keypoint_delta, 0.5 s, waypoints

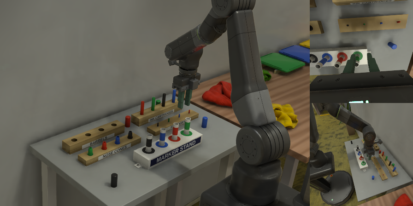R 178 816 1656, 0 100 -1, 69 0 72, 30. Base. Camera 960, 4 44 90, 100 -8 0

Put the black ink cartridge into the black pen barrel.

R438514668502500504496500497 B500500500
